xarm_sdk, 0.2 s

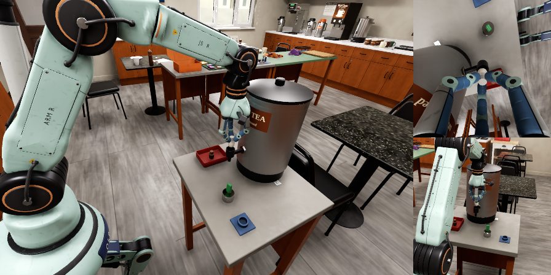R 500 24 1001, 2 -1 -100, -70 72 -2, 11, tips 0 -12 146, 12 7 147, -12 6 147. Camera 211 -436 1365, 32 76 -57, 93 -37 3
arm.set_servo_cartesian([500.4, 23.7, 1001.2, -178.7, 0.5, -135.9])
arm.set_gripper_position(64)
arm.move_thumb(0.0, -12.5, 145.9)
arm.move_index(12.1, 7.1, 146.5)
arm.move_middle(-11.9, 6.4, 146.6)

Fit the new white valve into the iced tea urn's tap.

arm.set_servo_cartesian([500.4, 24.8, 1000.3, -179.4, 0.3, -135.9])
arm.set_gripper_position(0)
arm.move_thumb(0.0, -5.5, 142.6)
arm.move_index(0.7, 0.4, 140.1)
arm.move_middle(-0.4, -0.1, 140.2)
